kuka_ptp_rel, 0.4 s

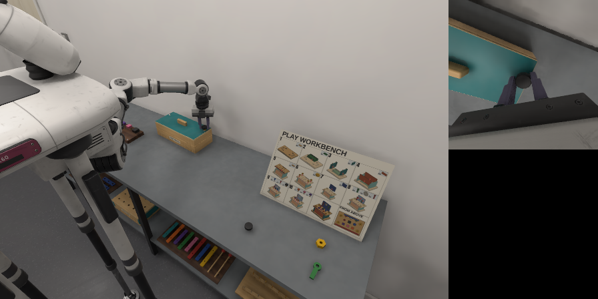R joints -48 104 101 87 75 80 -68, 807 52 939, 0 0 -100, 52 -85 0, 30. Torso joints 656. Base. Camera -51 -714 1651, 64 47 -61, 58 -81 -3

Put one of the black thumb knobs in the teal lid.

PTP_REL {A1 -0.23, A2 -2.39, A3 -2.54, A4 -0.24, A5 2.47, A6 2.64, A7 46.01}
GRIP(21.6)
